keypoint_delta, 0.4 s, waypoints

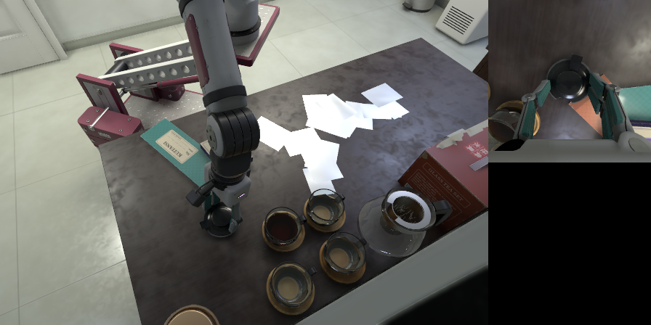R -47 577 259, -12 99 -11, -65 1 76, 67. Camera 608, 0 82 57, 100 0 0

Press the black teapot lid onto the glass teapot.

R500500499459501548540500455
